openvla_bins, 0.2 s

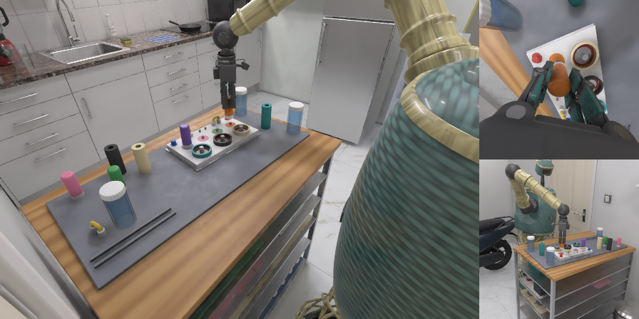R -43 -221 979, 1 81 59, 15 58 -80, 31. Base. Camera 546, -2 -80 -60

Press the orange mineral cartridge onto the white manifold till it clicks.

131 134 140 128 128 128 53 128 128 128
